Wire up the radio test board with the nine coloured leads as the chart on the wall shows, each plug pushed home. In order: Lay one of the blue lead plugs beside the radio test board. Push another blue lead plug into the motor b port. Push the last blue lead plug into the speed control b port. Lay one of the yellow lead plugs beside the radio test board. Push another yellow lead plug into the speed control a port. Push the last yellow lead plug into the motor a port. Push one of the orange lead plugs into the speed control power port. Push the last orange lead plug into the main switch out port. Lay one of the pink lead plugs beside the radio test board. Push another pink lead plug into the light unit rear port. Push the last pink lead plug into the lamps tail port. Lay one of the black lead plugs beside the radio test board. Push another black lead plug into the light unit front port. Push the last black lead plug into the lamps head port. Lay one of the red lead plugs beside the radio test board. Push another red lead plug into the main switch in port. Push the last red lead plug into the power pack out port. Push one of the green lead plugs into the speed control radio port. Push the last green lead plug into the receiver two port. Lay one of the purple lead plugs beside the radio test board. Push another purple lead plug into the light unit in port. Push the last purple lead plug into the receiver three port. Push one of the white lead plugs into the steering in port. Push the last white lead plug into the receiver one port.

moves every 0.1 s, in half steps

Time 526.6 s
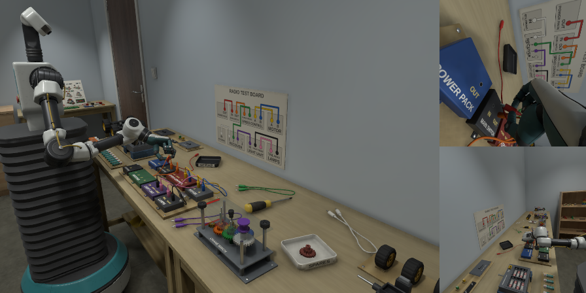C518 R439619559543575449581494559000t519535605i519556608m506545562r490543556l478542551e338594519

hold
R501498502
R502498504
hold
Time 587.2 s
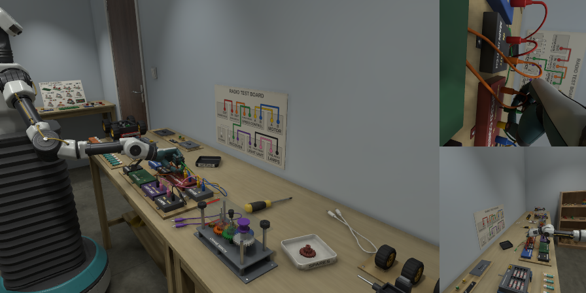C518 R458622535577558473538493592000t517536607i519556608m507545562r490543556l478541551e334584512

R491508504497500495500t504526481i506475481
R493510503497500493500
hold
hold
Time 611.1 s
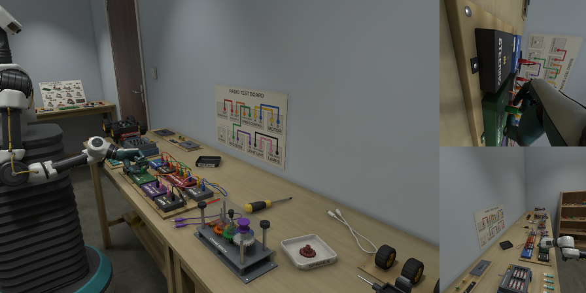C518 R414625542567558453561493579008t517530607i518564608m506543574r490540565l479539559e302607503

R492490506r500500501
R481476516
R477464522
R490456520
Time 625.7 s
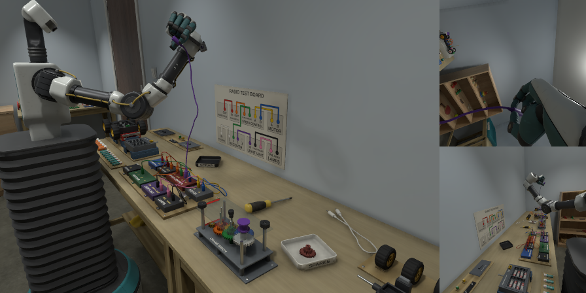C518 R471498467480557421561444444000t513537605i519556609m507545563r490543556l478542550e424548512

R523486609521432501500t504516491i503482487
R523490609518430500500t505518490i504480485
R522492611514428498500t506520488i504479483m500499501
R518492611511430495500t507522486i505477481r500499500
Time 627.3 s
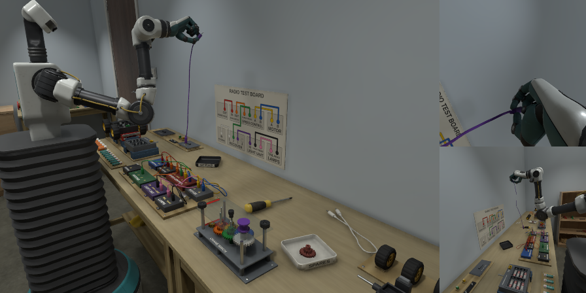C518 R479492565583552518526434570000t507538604i520554608m507545563r490543555l478542550e421559530

R468492591501444484500
R471494574502454486500
R479496552502466490500
R489498523502484495500
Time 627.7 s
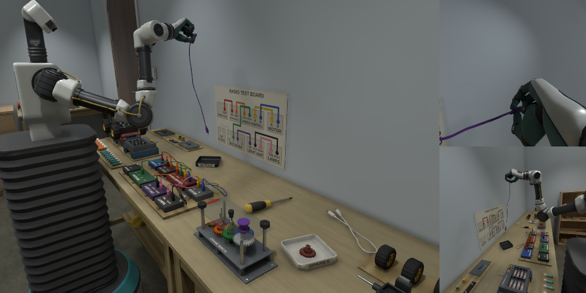C518 R473491581578544545496432574000t507539604i520554608m507545563r490543555l478542550e420561528

hold
R497496499
hold
hold
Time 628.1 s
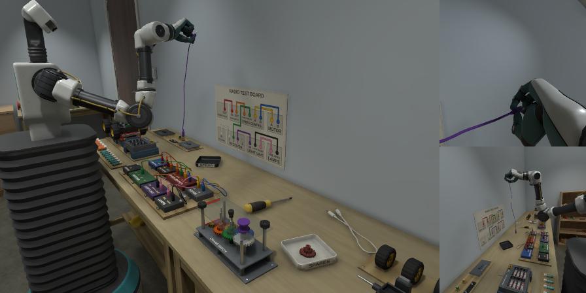C518 R473491582577543547494432573000t507539604i520553608m507545563r490543555l478542550e420561527

Rt514522486
hold
hold
R494496501
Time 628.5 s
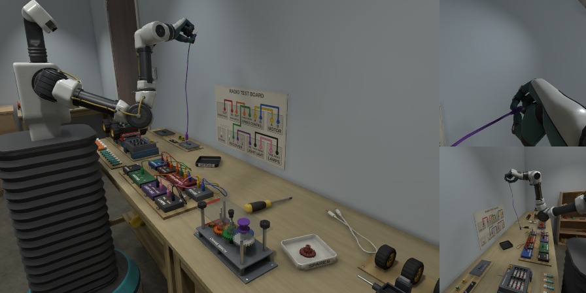C518 R473491582577543547494432573000t507539604i520553608m507545563r490543555l478542550e420561527

hold
hold
R496496502
hold
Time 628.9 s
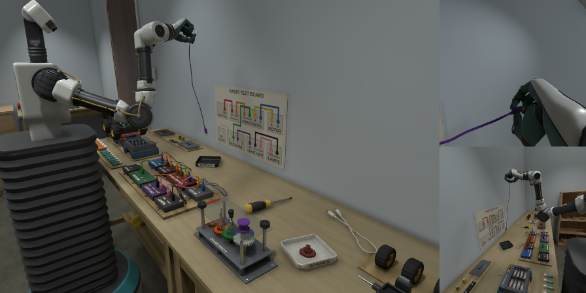C518 R472491582577543547494432573000t507539604i520553608m507545563r490543555l478542550e420561527

hold
hold
B500502500
B500510500
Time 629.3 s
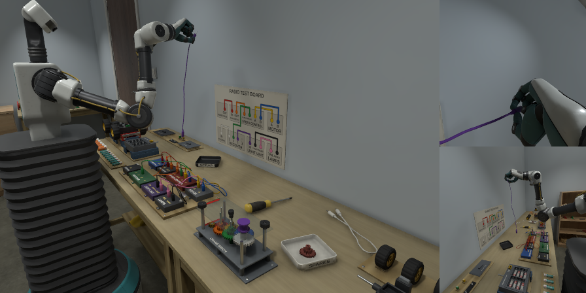C518 R473491582577543547494432573000t507539604i520553608m507545563r490543555l478542550e420561527

B500523500
Rt515522485i504479482 B500538501
B500549501
Rt515520487i504481484 B501558501
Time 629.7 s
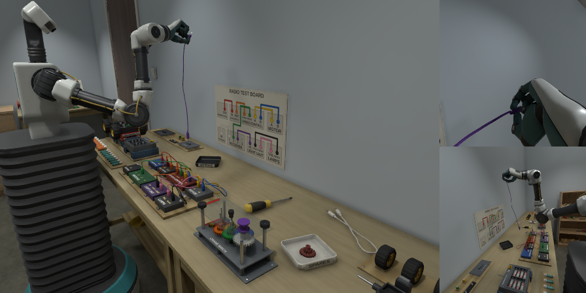C518 R464491593577543547494432573000t507539604i520553608m507545563r490543555l478542550e412561542

Rt514517491i503484488m500501499r499501499 B501562501
Rt514513494i502488491m500501498l500501499 B500562501
Rt512511495i502489492 B500556501
Rm500499500l500500501 B500548501
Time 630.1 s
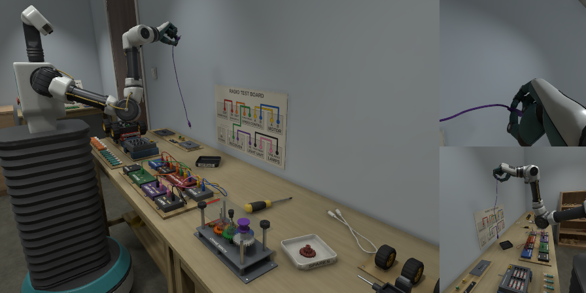C518 R449491617577543547493432573000t515536606i519556609m507546561r490544555l478543550e398561560

Rt505512494r500500501 B500537500
B500524500
Rt502513493m500500501
hold
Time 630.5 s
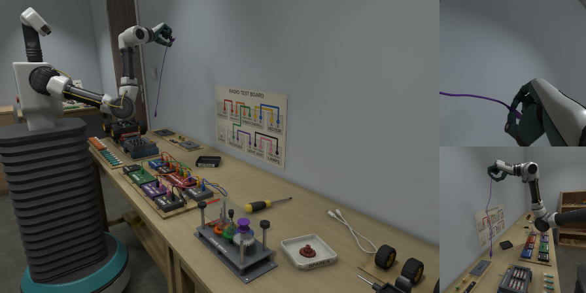C518 R442491626577543547493432573000t518535606i519556609m507545562r490544556l478542551e391561569

hold
hold
Rt501513493
hold
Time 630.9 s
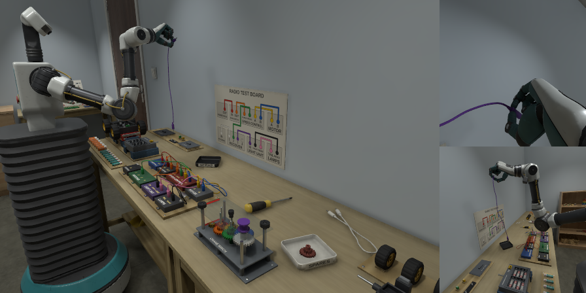C518 R444492624577543547494432573000t517535606i519556609m507545562r490544556l478542551e392561569

hold
hold
hold
R497496499
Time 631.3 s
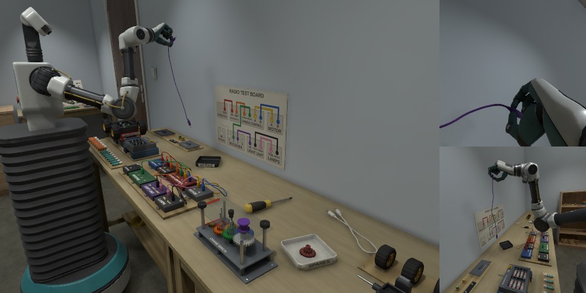C518 R444491625577543547494432573000t516535606i519556609m507545562r490544556l478542551e391561569

Rt501513494
hold
hold
hold
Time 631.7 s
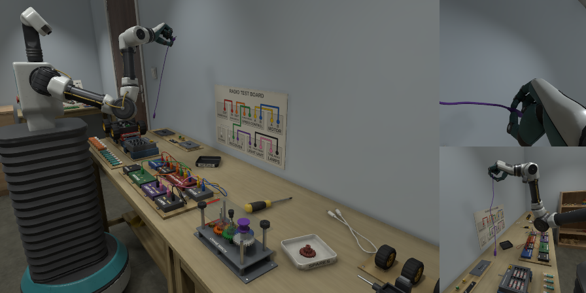C518 R443491625577543547494432573000t514536606i519556609m507545562r490544556l478542551e391561570

hold
hold
R497528499495500503500
R500560496488500508500
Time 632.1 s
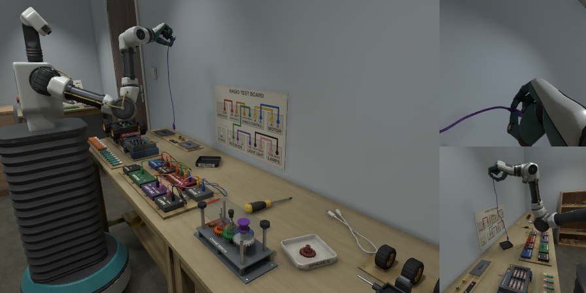C518 R443493625577544547494433574000t513536606i519556609m507545562r490544556l478542551e391562569

R503594492484500512500
R504608489481500516500t503513494i503486490
R506622488477500517500t503512494
R507626486477502517500t503513494
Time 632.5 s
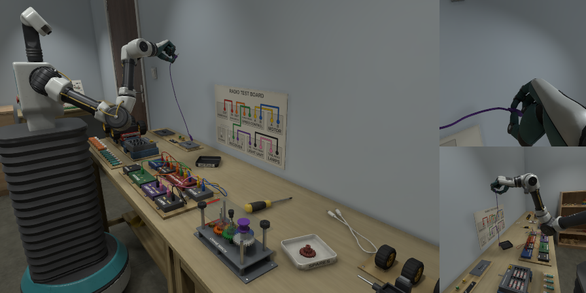C518 R445515622572557540500442582000t513536606i519556609m507545562r490544556l478542551e386571558

R507626483481504520500t503512495
R511624477482508522500
R518620467484512523500
R522616458485518525500
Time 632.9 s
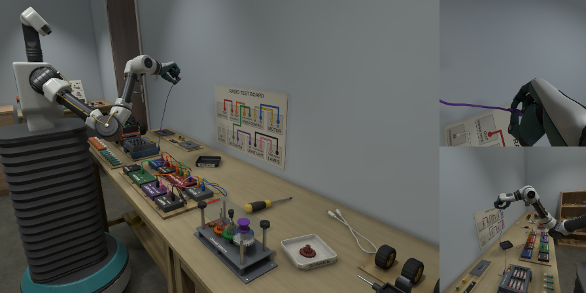C518 R447541617564571528512454588000t512536606i519556609m507545562r490544556l478542551e379578547

R525612450488524526500
R529610444490528525500
R531606439492532524500
R532604433492536524500
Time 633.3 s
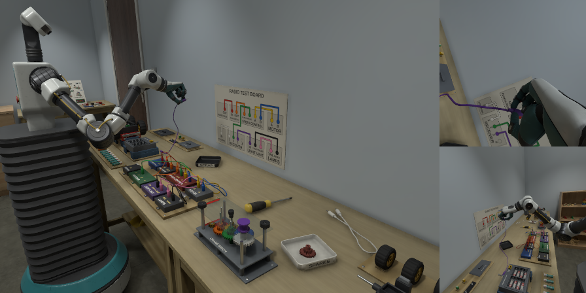C518 R453565605554583512535465587000t512536606i519556609m507545562r490544556l478542551e373582538

R535602430491540522500
R538598426491540522500t503514493i503484488
R537590429490540520500t504516491i504482486
R536582432490538516500t505518490i504481485
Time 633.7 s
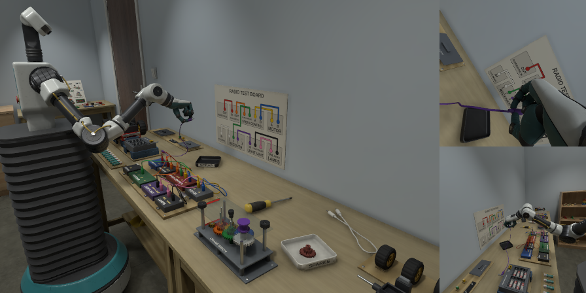C518 R460583592543590496559475577000t511536605i519555609m507545562r490544556l478542551e369585536

R535586430489536514500t507520488i504480483
R539592424487538515500t508522487i504478481
R540594421487536515500t509523486i505477480
R541594423486534513500i505478481
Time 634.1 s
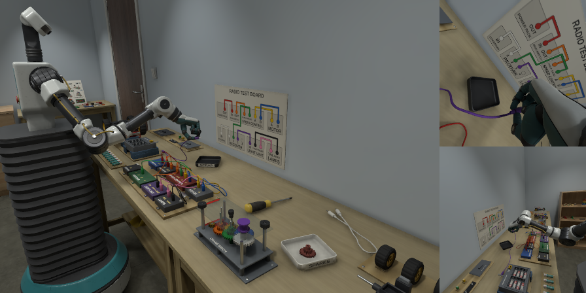C518 R468605574527594478581490558000t506538604i520553607m507545562r490544556l478542551e368588540

R540596421485530511500i504480482
R540594426488524508500t516522487i504482485
R532582433491514504500t518524487i504482486
R526564443
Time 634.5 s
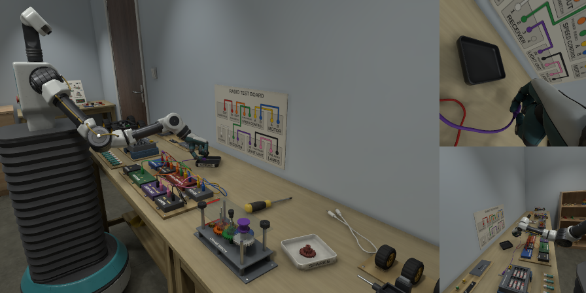C518 R476624558515593467590500543000t502540603i520548606m507545562r490544556l478542551e370588545

R524552444t518525486i504482485
R525546441t517512497i501495497m500500502r500499501l501499501
R523538447t512517488i501495499
R518528458t512517488m500500501
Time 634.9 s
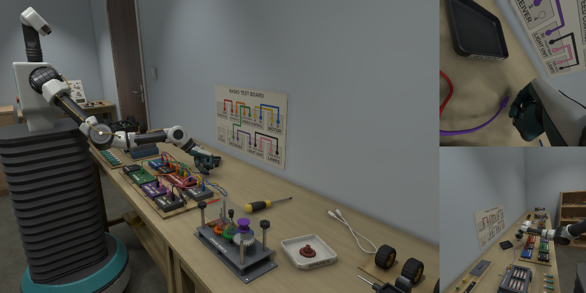C518 R481635547515593466590501543000t510551602i523535597m507545564r490543557l478541552e373585546

R509512478t511517486i501494496m500500499r500500499
Rt507491504i497517510m500499502r500499502l501500501
Rm500499505r500498505l501499504
Ri497516510m500499507r500498506l501498505
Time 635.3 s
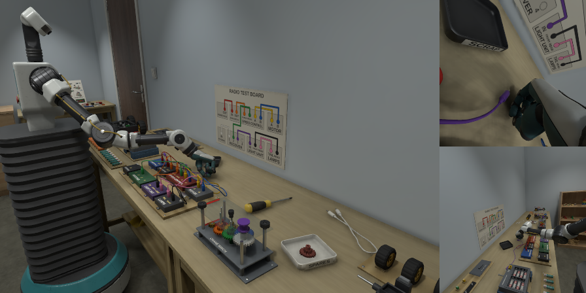C518 R483637544516593466590500543000t510550604i522537599m507544565r490542558l478541552e375584546

Rm500500506r500499505l500498505
Rm500500505r500500504
Rl500500502
Rr500500502
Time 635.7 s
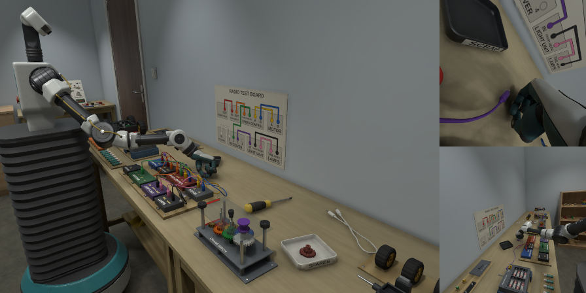C518 R483637544516593466590500543000t510545606i522541600m507543573r490541565l478539558e375584546

Rl501500501
hold
Rm499500501
Ri498511507
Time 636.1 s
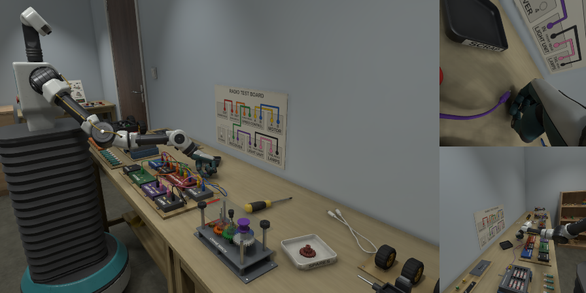C518 R483637544516593466590500543000t510545606i522541600m506543574r490540566l479539559e375584546

Rm500500501
hold
Rt506497501
hold
Ri499510507
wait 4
Ri499510507
hold
hold
hold
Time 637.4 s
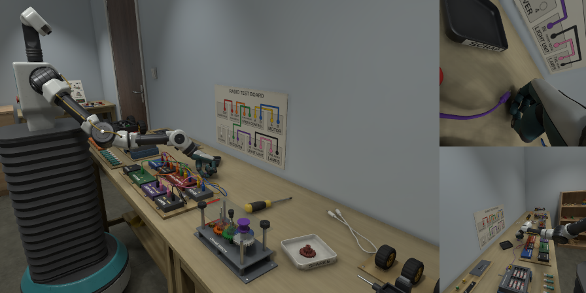C518 R483637544516593466590500543000t511545606i521542600m506544575r490540566l479539559e374584546

hold
hold
hold
Rt506496500
Ri500511507
hold
hold
Rt505496501
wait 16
Rt505495501
Ri501511507
hold
hold
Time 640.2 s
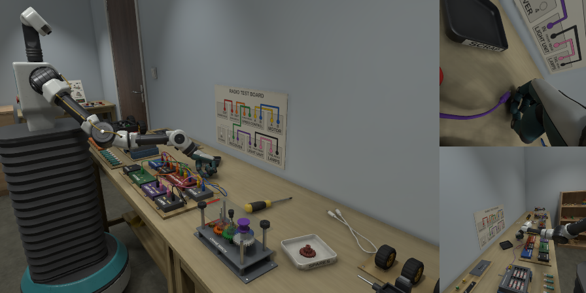C518 R483637544516593466590500543000t511544606i521544600m506544575r490540566l479539559e375584546

Ri501510507
hold
Rt504496501
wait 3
R497462499t504501499i501502502m500500498r500500499l500500499
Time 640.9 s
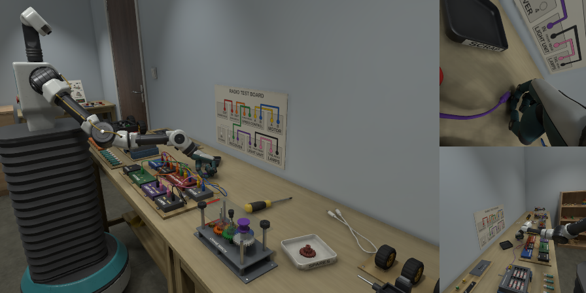C518 R483637544516593466590500543000t514541607i522553607m506544575r490540566l479539559e375584546

R497426499t502500499i500501500
R497388499t502494500i499505501m500500499l500501500
R496374502502500499500t501488502i498511501m500500501r500500501l500500501
R496372502i498510501
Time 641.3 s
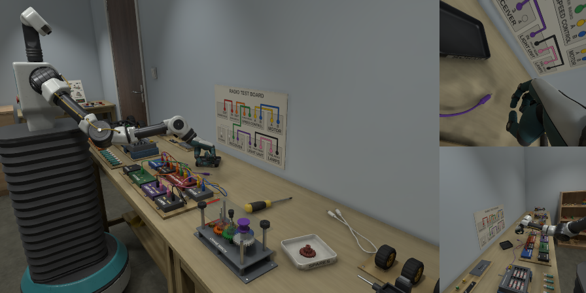C518 R483618544517593467590500543001t516535607i521559608m506544573r490540565l479539559e375581540

R496384506503500501500t501494500
R492394521508502503500i499502500
R488398539515502504500i499500500
R479414568523502507500i498500500
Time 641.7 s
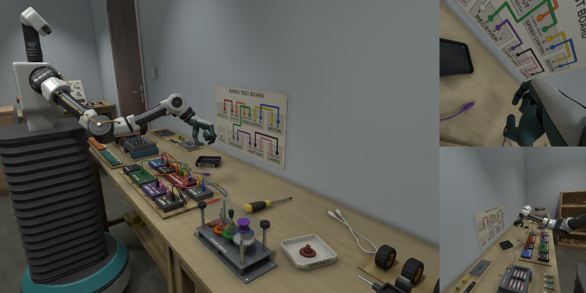C518 R482597548515595472590498543009t517530607i519564608m506544574r490540566l478539560e378575537

R474430590533502509500t500501500i498499500
R469450612541502511500i499499500
R467466620542502513500
R466482627544502517500
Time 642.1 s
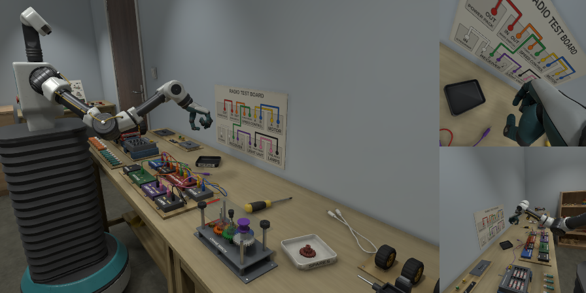C518 R476587569508600496591494540008t517530607i518564608m506544574r490540566l478539560e381574542

R466488632544502519500
R467494631544502519500
R466496629543500520500
R468498624541500520500
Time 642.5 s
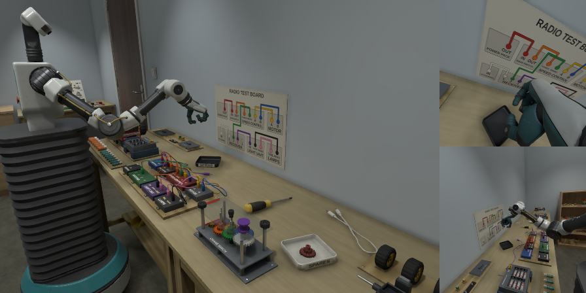C518 R470586597495597526593495538008t517530607i518564608m506544574r490540566l478539560e381577553

R470498614536500520500
R474500599531500518500
R478498579523498516500
R487498546513500509500
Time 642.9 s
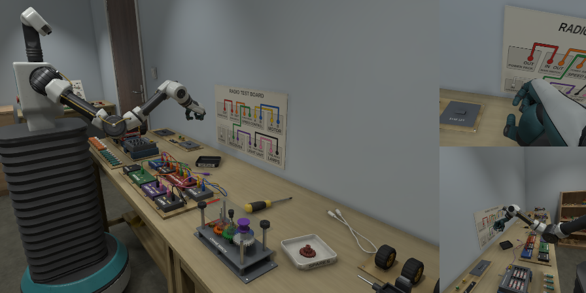C518 R465586616484588544593499537008t517530607i518564608m506544574r490540566l478539560e381579563

R493496517506500504500
hold
hold
hold
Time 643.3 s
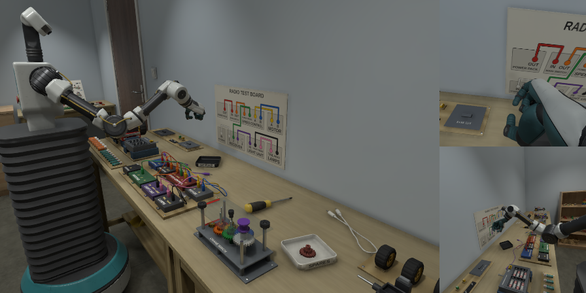C518 R464586620481586548593500537008t517530607i518564608m506544574r490540566l478539560e381580564

hold
B499500500
B493504500
B481511500
